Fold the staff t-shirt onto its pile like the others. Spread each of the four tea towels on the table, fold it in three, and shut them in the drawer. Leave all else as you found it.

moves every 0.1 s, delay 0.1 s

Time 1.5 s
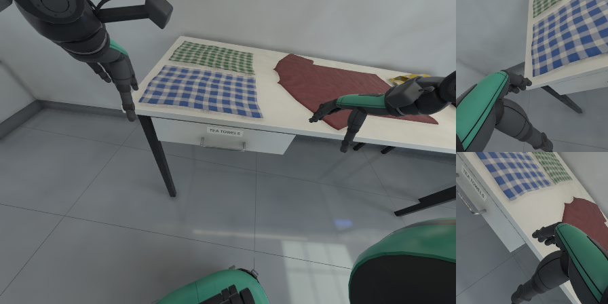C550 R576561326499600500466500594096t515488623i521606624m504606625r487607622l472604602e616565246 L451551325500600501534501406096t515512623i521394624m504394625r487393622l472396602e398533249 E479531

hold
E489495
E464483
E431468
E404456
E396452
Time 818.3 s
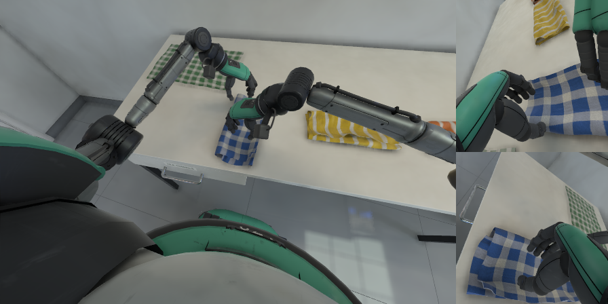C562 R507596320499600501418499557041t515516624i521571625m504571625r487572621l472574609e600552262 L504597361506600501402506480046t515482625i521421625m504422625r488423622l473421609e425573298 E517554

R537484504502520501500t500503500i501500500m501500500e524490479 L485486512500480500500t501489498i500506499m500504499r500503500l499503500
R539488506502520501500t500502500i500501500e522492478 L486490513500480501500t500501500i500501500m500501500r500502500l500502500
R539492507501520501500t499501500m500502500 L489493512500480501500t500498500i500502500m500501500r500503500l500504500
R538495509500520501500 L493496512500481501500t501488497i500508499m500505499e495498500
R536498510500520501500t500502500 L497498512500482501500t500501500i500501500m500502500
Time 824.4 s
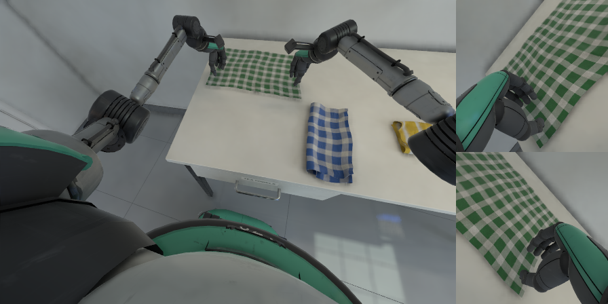C562 R558603384500600501497499600034t515522624i521571625m504572625r487572621l472574609e581548277 L483603404501600501445502417034t515478624i521429625m504429625r488428622l473426609e435564307 E517554

R499522502 L500520500
R500519500 L500518499
R500512500500500500500 L500512500
R501506499 L499506500
hold
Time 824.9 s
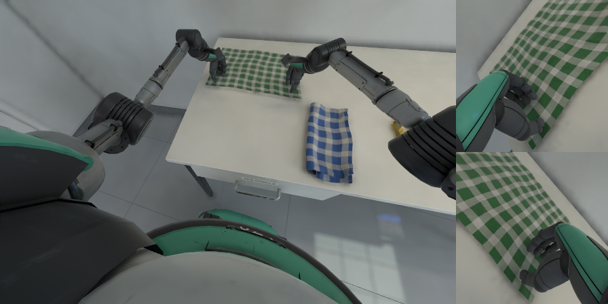C562 R558611384500600502495498600034t515522624i521571625m504572625r487572621l472574609e578551277 L483610404501600502444502417034t515478624i521429625m504429625r488428622l473426609e436565307 E517554

hold
R500499500
R500500500 L500500500
R500503500 L500503500
R500506500 L500505500
R500507500 L500507499
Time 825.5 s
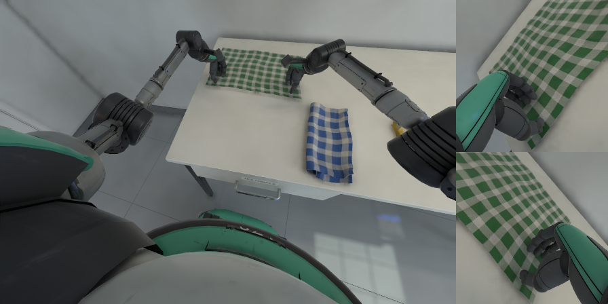C562 R558611384500600502495498600034t515522624i521571625m504572625r487572621l472574609e578551277 L483611404501600502444502417034t515478624i521429625m504429625r488428622l473426609e436566306 E517554

R500507500 L501507499
hold
L500502500
R500501500 Lt500500501
Lt501498500i500501500m500501500r500504500l500505500
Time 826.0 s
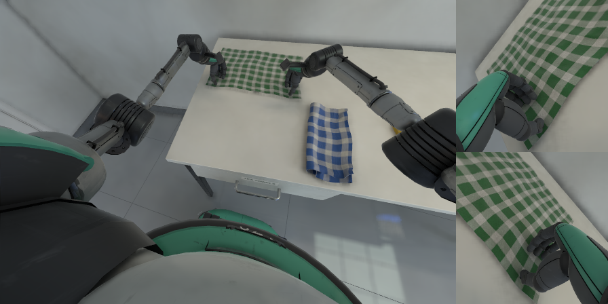C562 R558614384500600502495498600034t515523624i521571625m504572625r487572621l472574609e576552277 L483613404501600502444502417034t515478624i521429625m504429625r488428622l473426609e437566307 E517554

Lt501493499i500503499m500502499r500506500l500506500
R500502500 Lt500499500i500500501m500499500r500499500l500499500
Lm500499500
R500503500 Lt500503501i500498501
Lt500503501i500499500
